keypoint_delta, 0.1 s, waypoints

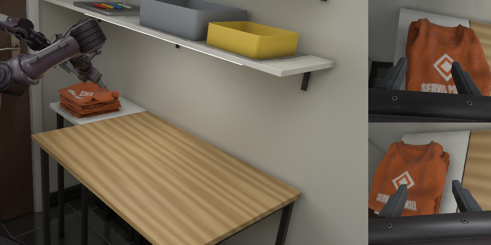R -336 545 1732, 20 66 72, 84 26 -47, 70. L -473 549 1875, 64 67 36, 61 -17 -77, 70. Base. Camera 722, 4 37 93, 99 -10 0

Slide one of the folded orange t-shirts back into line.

R489490465480515491506509488 L479497453500507496483503511 B500500500
